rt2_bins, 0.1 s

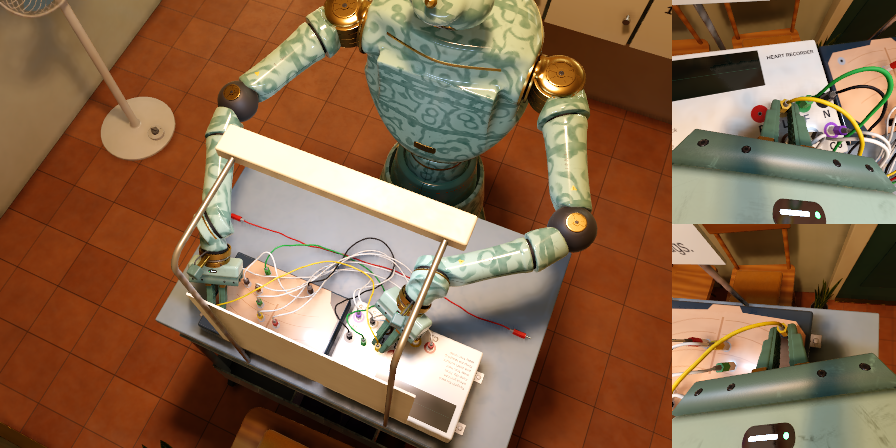R 750 -265 72, 64 22 -74, 32 -95 0, 12. L 675 107 92, 61 -25 -75, -39 -92 -2, 12. Base. Camera 989 226 1429, -36 -22 -91, -43 90 -5

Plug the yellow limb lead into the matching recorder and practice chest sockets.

0 128 128 126 128 128 128 254 128 128 126 128 128 128 254 128 128 128
